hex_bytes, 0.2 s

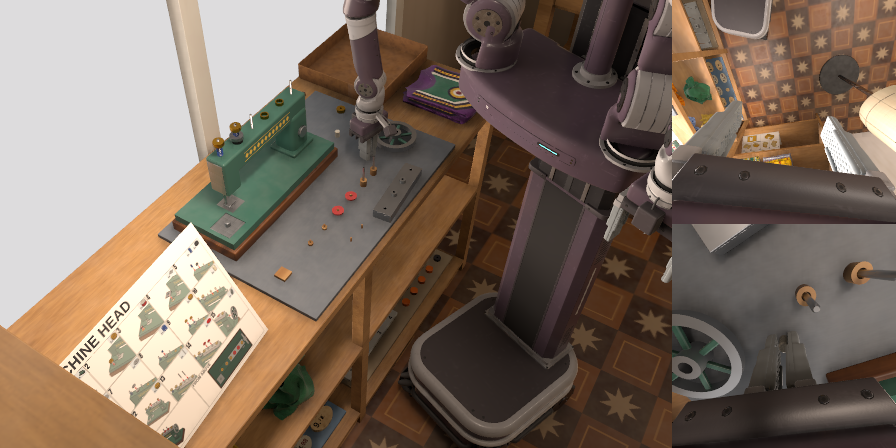R 74 1196 1365, 0 100 -1, -71 -1 -71, 11. L 461 799 681, 0 100 0, 60 0 -80, 94. Base. Camera 1230, -1 73 68, 100 1 0

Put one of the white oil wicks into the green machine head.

7FE8017E4800800800FFF800800800800800800000800800800
